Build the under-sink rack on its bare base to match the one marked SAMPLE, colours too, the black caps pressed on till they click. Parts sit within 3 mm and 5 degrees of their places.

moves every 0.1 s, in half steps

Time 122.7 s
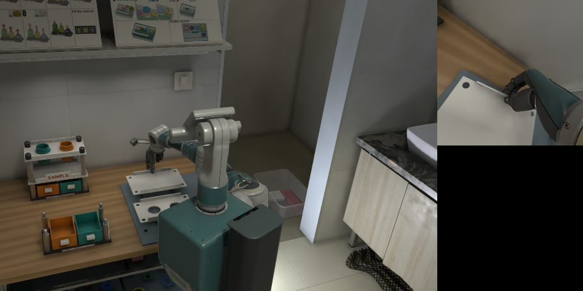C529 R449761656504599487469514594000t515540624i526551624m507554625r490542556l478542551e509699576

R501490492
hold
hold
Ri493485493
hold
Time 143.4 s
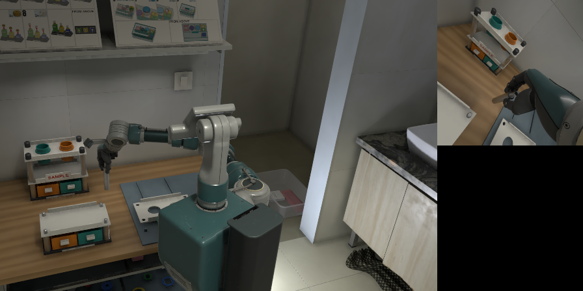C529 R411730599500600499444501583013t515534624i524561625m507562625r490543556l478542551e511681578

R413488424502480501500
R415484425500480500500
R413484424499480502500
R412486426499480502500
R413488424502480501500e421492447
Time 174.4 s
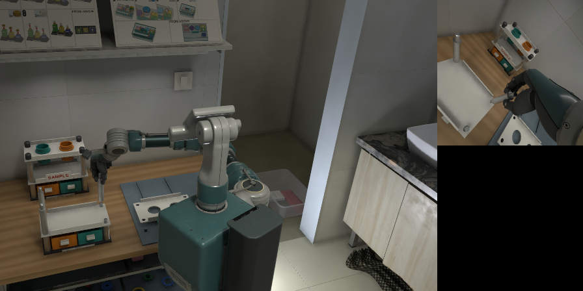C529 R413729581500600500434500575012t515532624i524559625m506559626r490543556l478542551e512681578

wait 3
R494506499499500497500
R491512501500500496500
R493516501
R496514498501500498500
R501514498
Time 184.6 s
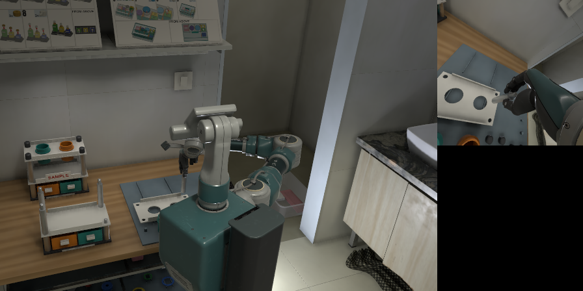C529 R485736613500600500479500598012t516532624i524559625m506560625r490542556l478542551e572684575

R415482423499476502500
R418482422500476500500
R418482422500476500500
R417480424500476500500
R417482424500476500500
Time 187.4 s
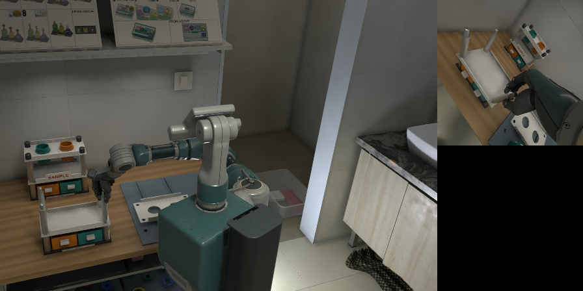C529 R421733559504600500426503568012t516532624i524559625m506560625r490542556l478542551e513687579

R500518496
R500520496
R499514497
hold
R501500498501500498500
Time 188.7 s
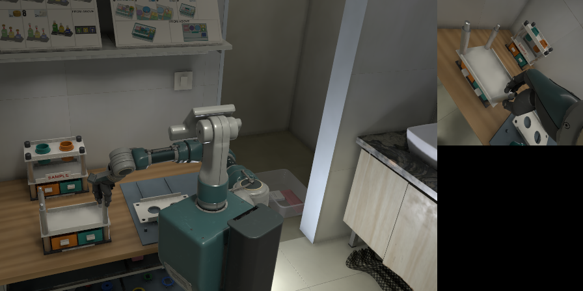C529 R421736559505600500426503568016t515530624i524560625m506562625r490542556l478542551e513689578

Rt500495500i500507500m500506500r500500501l500499501
Rt500494500i500509500m500508500r500498503l500500503
Rm500506500r500499506l500499504
Rr500499504l501497504
R501494498r500500503l501498504
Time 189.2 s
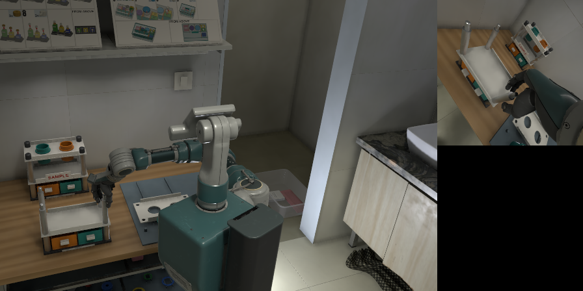C529 R421736558505600500426503568031t515524624i524570625m506570625r490540561l478540555e513689578

R501472498r500500502l501499504
R502446501r500500502
R509432510500502500500r500500502
R521438526498506499500r500500502
R536478552496512498500r500500502
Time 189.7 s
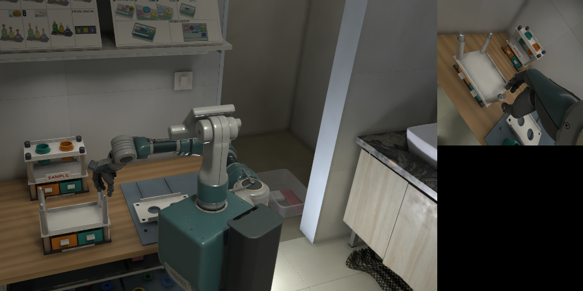C529 R423724561504600499428504569032t515523624i524570625m506570625r490540564l479539559e515683579

R549522575494516498500
R555550584494516498500
R555552584496516498500
R556552583496516498500
R556550583494518498500e560464506
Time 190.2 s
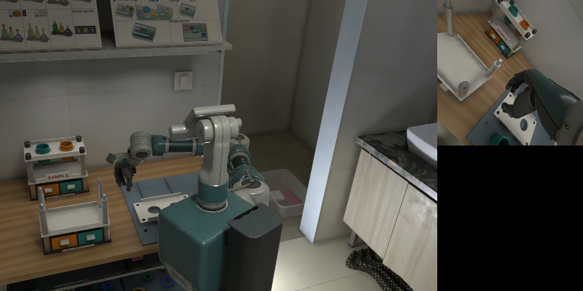C529 R437734582506600494438508578032t515523624i524570625m506570625r490540566l479539559e531689582

R556552583494518498500e557460505
R555548586496518498500
R556554583495516496500
R555550584494518498500
R556552583496518498500
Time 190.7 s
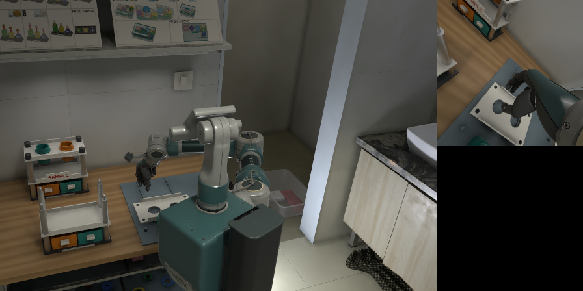C529 R452748604507599488451514586032t515523624i524570625m506570625r490540566l479539559e543687582

R554550582496516498500
R549552573496514498500e512514498
R543554562496512498500
R526548537501508498500
R512540514501504498500
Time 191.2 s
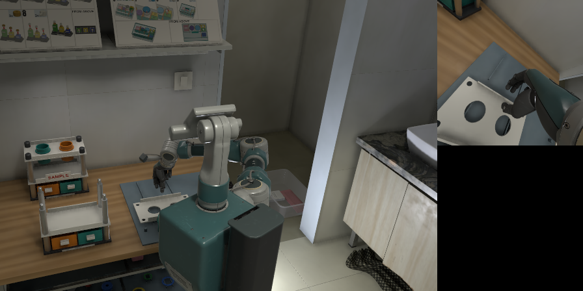C529 R463762622507598483462518591032t515523624i524570625m506570625r490540566l479539559e547691582

R500522500
hold
hold
hold
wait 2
R499496497
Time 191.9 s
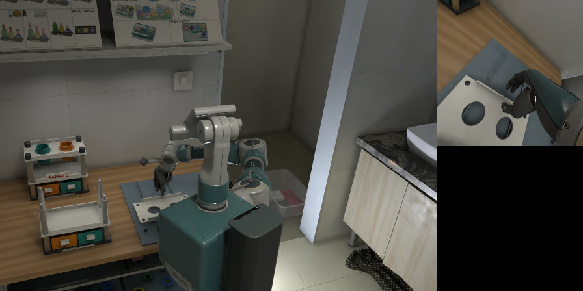C529 R463765622507598484462518591032t515523624i524570625m506570625r490540566l479539559e547693582

hold
hold
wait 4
R500510496t500505500i500496500m500495500
R501520494
R501524494502500501500i500496500m500495500
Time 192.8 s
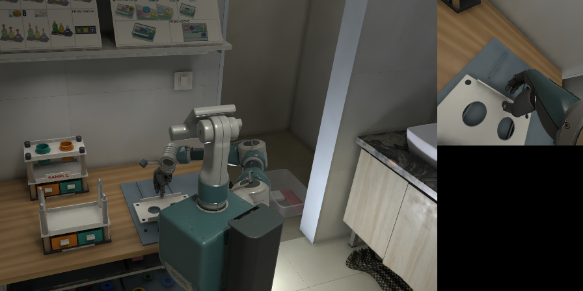C529 R463767622507598484462518591024t515527624i524567625m506566625r490540566l479539559e546694582

R502520496i500499500m500499500
R502520496t500506499i499497500m500497499r500500499l500500499
R499518497t499500500i499500500m500499500r500500501l500500501
R499512497t500504499i500498499m500497499r500500499l500500499
Rt500498500i500501500m500501500r500500501l500500501
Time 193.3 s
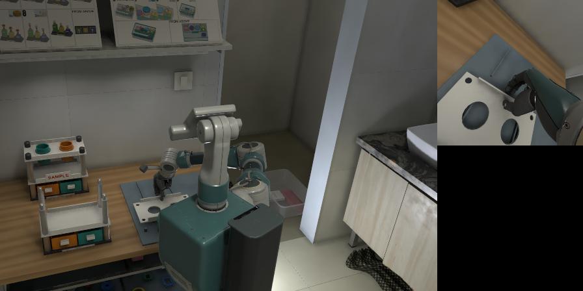C529 R463772622507599484462517591017t515531624i523564625m506563625r490540565l479539559e546696581

Rt500499501i500500501
Rt500498501i500500501
Rt500501500i500498500m500498500
Rt500505500i500494500m500496501
Rt500505500
Rt500504500i500494500m500495500
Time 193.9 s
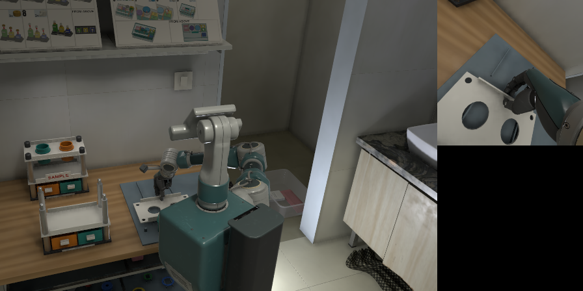C529 R463772622507599484462517591011t515534624i523560626m506561626r490540566l478539560e546696581

Rt500504500i500494500m500494500
Rt500504500i500494500m500494500
Rt500504500i500494500m500495500
Rt500505500i500498499m500495499
Rt500507498i499495498m500496498r500500499l501500499
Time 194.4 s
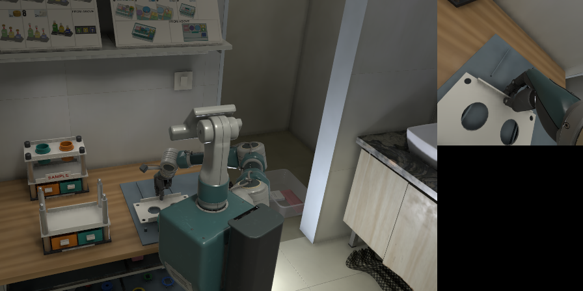C529 R463772622507599484462517591002t515537625i524554626m507554626r490540566l478539560e546696581

Rt502522491i497489495m499491495r500500497l501500498
Rt504534482i496482492m498485491l501500497
Rt505536479i495481490m498483489r500500497
Ri497479490m498482489r500500497l501500497
Rt505536480r500500497
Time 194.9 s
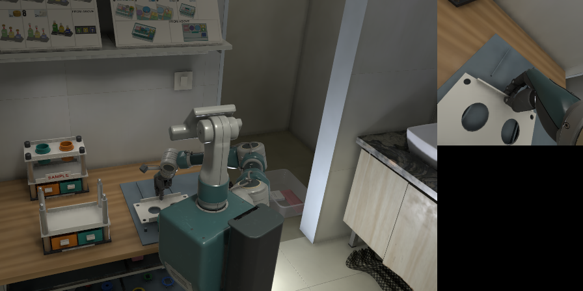C529 R463772622506599484462517591000t515539624i524552625m506553625r490540562l479539556e546696581

R499494497i495481491m498483490r500500497l500500498
R499480497r500500497l500500498
R499464497
R499448497t505537479r500501498l500501498
R499436497e503474503
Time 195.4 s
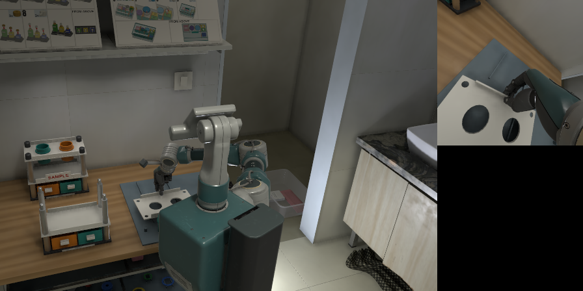C529 R463764622506599485462517591000t515539624i524551625m507552625r490540558l479540553e547694581

R496420498e503466503
R494410499498500499500i495483492r499501499l500501499e501464503
R492404499
R492402499
R493402497i496481490r500501499l500501499
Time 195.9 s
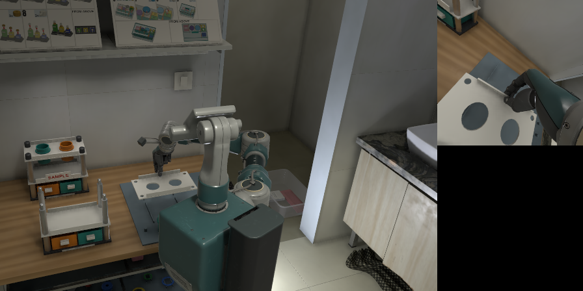C529 R461741622506599484462517591000t515539624i522552626m507552625r490541557l478541552e548685582

R491404496
R483406493
R472410488i495483492r500501499e467460501
R454424476
R439440465
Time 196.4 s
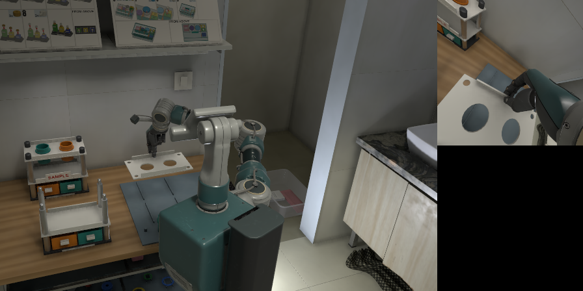C529 R454720619506599484462517591000t515539624i523552626m507552625r490543556l478542551e542676582

R427464458
R419480455
R418494452
R419498450
R419500450500502500500e424494485
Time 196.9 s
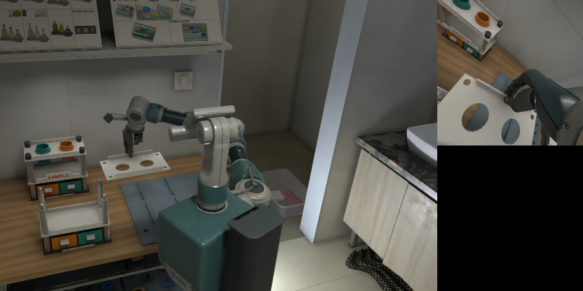C529 R433716608506598484462517591000t515539624i522552626m507552625r490543556l478542551e524674581

R417498450e422490480
R417498450
R419500450
R418500452
R418500452
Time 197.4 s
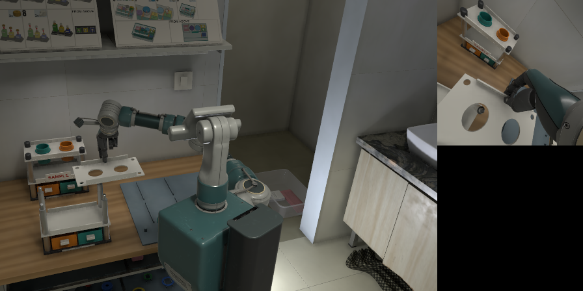C529 R412717597506598484463517591000t515539624i522552626m507552625r490543556l478542551e503673574

R419500450
R421500451e420498449
R427500456e423496446
R438500463500500500500
R462510473
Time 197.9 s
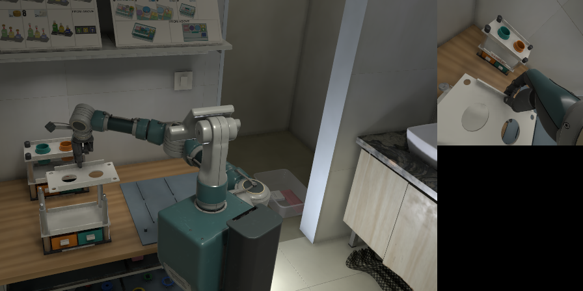C529 R393717586507598484463518591000t516539624i522552626m507552625r490543556l478542551e484672562

R480518485
R495514496
R500504496
hold
hold
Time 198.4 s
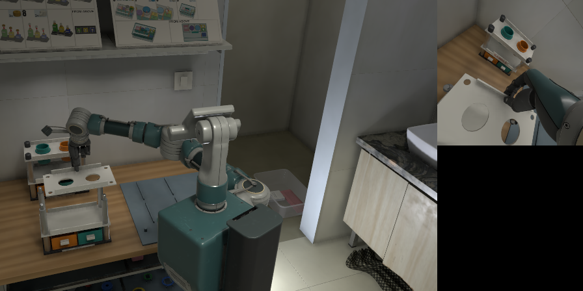C529 R392720586506598484463517591000t516539624i522552626m507552625r490543556l478542551e481674560

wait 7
R502500496
hold
R502498496
hold
R501498494
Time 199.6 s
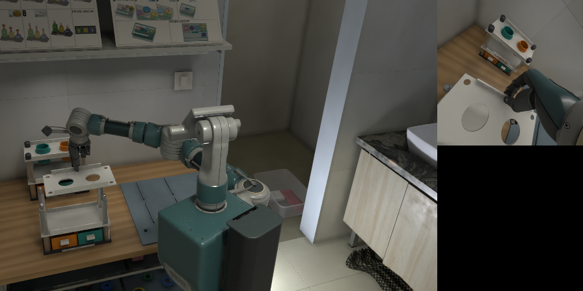C529 R392720585506598484463517591000t516539624i522552626m507552625r490543556l478542551e481674560

R497500486
R492502477t504537479m498484491
R490502472499502502500
R491504470
R492504473t504537479m500485492
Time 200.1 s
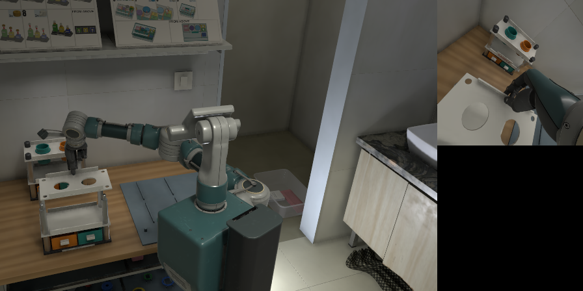C529 R389721580505599484464517592000t515539624i522552626m504552625r490543556l478542551e480674559

R492504473
R492504477500502500500
R495506481
R498504488
hold
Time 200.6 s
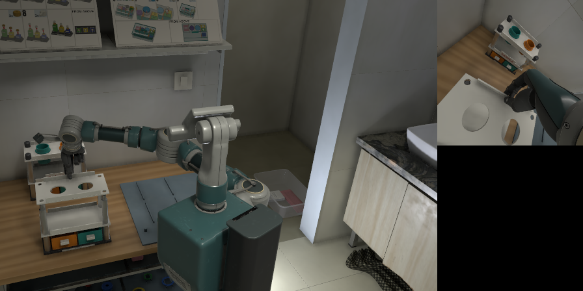C529 R388723576505599484465517592000t515539624i522552626m506552625r490543556l478542551e478675557

hold
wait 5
R500502496
R499504497
R499508497
R501508498
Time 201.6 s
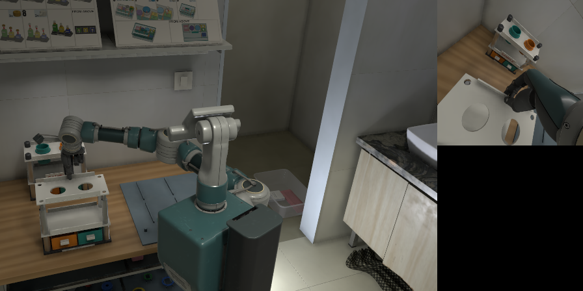C529 R387724576505599484465517592000t515539624i522552626m506552625r490543556l478542551e478676557

R502508496
R502506496
R502506496
R502506496
R502508496
